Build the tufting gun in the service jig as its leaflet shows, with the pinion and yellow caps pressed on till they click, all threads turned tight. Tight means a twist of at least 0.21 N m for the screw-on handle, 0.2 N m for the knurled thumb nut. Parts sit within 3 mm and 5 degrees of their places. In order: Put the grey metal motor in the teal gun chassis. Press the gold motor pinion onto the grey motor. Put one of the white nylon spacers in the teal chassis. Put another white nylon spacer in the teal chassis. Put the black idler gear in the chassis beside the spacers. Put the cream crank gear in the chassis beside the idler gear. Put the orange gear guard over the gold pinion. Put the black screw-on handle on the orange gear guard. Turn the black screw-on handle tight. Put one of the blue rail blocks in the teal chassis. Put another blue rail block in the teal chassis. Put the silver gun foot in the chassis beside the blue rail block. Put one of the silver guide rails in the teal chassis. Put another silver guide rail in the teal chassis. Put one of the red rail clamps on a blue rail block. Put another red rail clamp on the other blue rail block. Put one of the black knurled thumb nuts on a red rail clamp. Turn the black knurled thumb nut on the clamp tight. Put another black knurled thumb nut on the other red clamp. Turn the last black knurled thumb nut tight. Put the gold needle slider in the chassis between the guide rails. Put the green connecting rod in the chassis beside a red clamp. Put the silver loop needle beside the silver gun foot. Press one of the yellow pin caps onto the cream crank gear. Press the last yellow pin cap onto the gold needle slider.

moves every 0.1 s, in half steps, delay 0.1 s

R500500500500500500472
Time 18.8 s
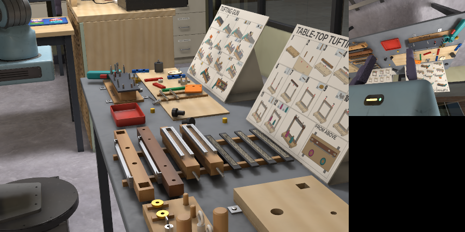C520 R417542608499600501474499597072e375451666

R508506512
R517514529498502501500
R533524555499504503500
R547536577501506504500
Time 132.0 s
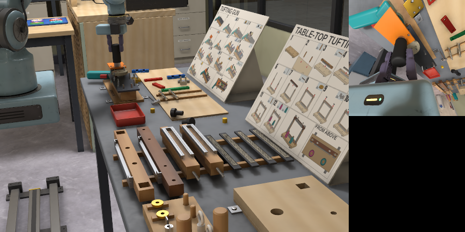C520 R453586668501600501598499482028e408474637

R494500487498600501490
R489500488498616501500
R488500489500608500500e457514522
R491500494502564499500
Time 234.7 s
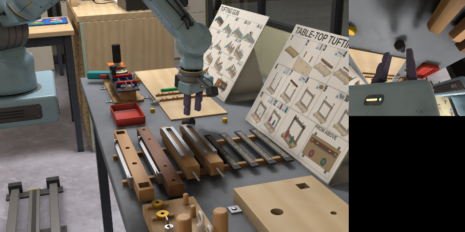C520 R511608553490599507433499425035e463498528

R495536513
R495546511
R498542504499500498481
R501526502
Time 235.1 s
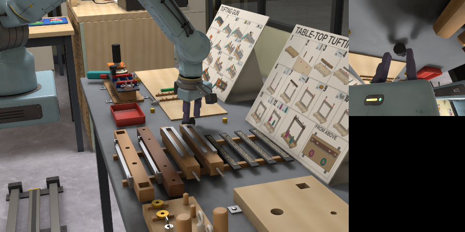C520 R510615555490599508434499425035e466502529

R502508503
R504502502
hold
hold
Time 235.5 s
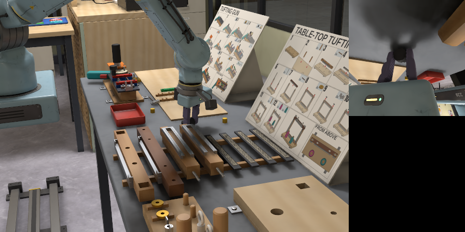C520 R510618555491599507434500425025e467504529

R499476503
R496452508499504498500
R482444527490518490500e480424560
R467450547482532484500e483404611
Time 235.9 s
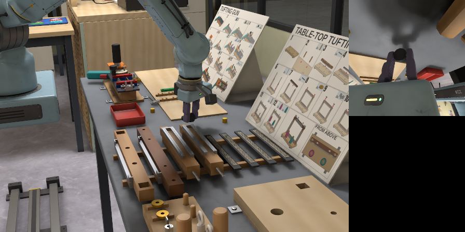C520 R510613556492599507433500426025e465500530

R461462556478536481500
R464478546478534486500
R466486542479532487500
R465486545479530487500e485468624
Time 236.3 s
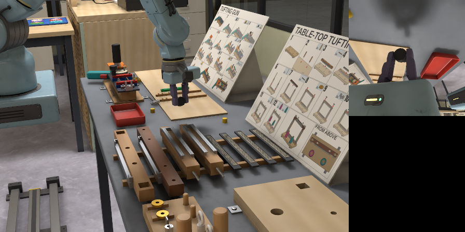C520 R503605565503600495419500442025e462483555

R462484548475532488500e481476614
R459482550473536489500e480484606
R454482553472538490500e480490591
R443480563466546492500e481500593
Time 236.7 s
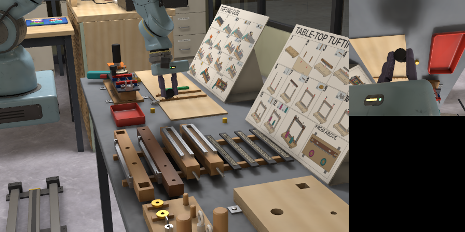C520 R494601576509596474406500466025e458477580

R435476576455554494500e480510606
R426472584451560499500e482522609
R422470587452560504500
R420470586453560510500e487540598
